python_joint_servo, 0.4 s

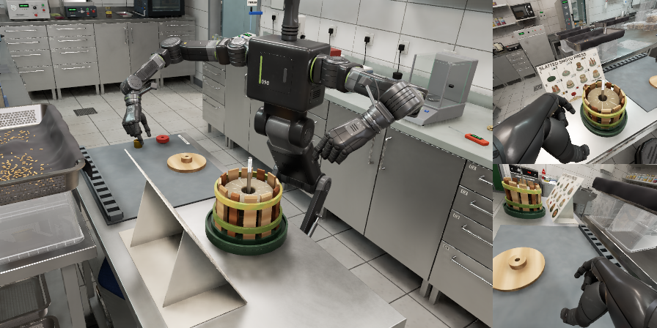R joints 70 77 -89 91 124 -44 -29, 429 -354 87, -18 32 -93, 87 50 0, 42, tips 15 8 124, 15 86 125, 6 43 74, -10 40 66, -22 40 59. L joints 87 71 -70 63 119 -83 -22, 480 460 293, -17 -39 -91, -91 41 0, 43, tips 15 -7 124, 15 -87 125, 6 -44 74, -10 -40 66, -22 -39 60. Torso joints 369. Base. Camera 1374 872 741, -71 -54 -45, -62 78 5
right.servo_j([1.220, 1.343, -1.546, 1.595, 2.165, -0.775, -0.513])
right.gripper.move(0.042)
right.move_thumb(0.015, 0.008, 0.124)
right.move_index(0.015, 0.086, 0.125)
right.move_middle(0.006, 0.043, 0.074)
right.move_ring(-0.010, 0.040, 0.066)
right.move_little(-0.022, 0.040, 0.059)
left.servo_j([1.518, 1.236, -1.222, 1.105, 2.085, -1.443, -0.388])
left.gripper.move(0.043)
left.move_thumb(0.015, -0.007, 0.124)
left.move_index(0.015, -0.087, 0.125)
left.move_middle(0.006, -0.044, 0.074)
left.move_ring(-0.010, -0.040, 0.066)
left.move_little(-0.022, -0.039, 0.060)
torso.move(0.369)
base.move(0.000, 0.000, 0.000)

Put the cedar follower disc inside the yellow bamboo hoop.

right.servo_j([1.227, 1.340, -1.549, 1.606, 2.147, -0.771, -0.491])
right.move_little(-0.021, 0.040, 0.059)
left.servo_j([1.515, 1.233, -1.222, 1.085, 2.091, -1.449, -0.404])
left.move_ring(-0.010, -0.040, 0.065)
left.move_little(-0.021, -0.039, 0.060)
base.move(0.001, 0.041, -0.038)
